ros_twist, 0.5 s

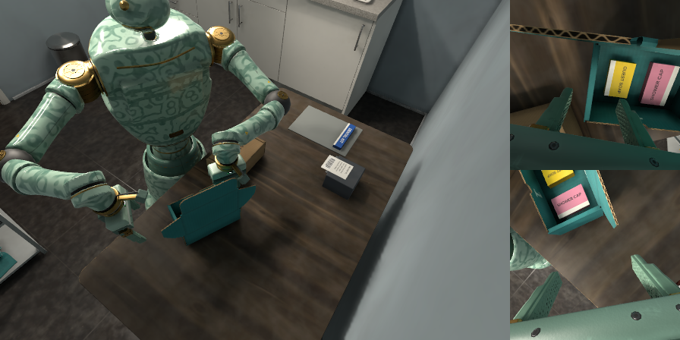R 546 -248 185, 0 26 -97, 98 -17 -4, 96. L 517 47 113, 1 -1 -100, -8 -100 1, 61. Base. Camera 1039 -198 945, -51 34 -79, 51 86 4

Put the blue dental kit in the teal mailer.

right_twist: {linear: {x: 0.000, y: 0.000, z: 0.000}, angular: {x: 0.00, y: 0.00, z: 0.00}}
right_gripper: {position: 0.096}
left_twist: {linear: {x: -0.029, y: 0.264, z: 0.006}, angular: {x: 0.01, y: -0.01, z: -0.43}}
left_gripper: {position: 0.061}
cmd_vel: {linear: {x: 0.000, y: 0.000}, angular: {z: 0.000}}
